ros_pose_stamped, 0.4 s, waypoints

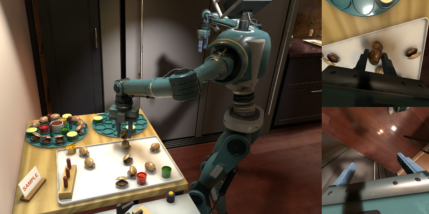R 324 -451 258, 0 0 -100, 0 100 0, 110. L 367 447 72, -1 1 -100, -96 -28 1, 35. Base. Camera -159 1307 671, 36 -83 -42, -91 -41 4
right_pose: {position: {x: 0.3238, y: -0.4506, z: 0.2580}, orientation: {x: 0.000, y: 1.000, z: 0.000, w: 0.000}}
right_gripper: {position: 0.1100}
left_pose: {position: {x: 0.3672, y: 0.4470, z: 0.0716}, orientation: {x: -0.799, y: 0.602, z: 0.007, w: 0.002}}
left_gripper: {position: 0.0351}
base: {forward: 0.0000, left: 0.0000, turn_left: 0.000}

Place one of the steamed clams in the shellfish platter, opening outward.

right_pose: {position: {x: 0.3237, y: -0.4508, z: 0.2578}, orientation: {x: 0.000, y: 1.000, z: 0.000, w: 0.000}}
left_pose: {position: {x: 0.3878, y: 0.3236, z: 0.0696}, orientation: {x: -0.735, y: 0.678, z: 0.005, w: 0.001}}
left_gripper: {position: 0.0314}
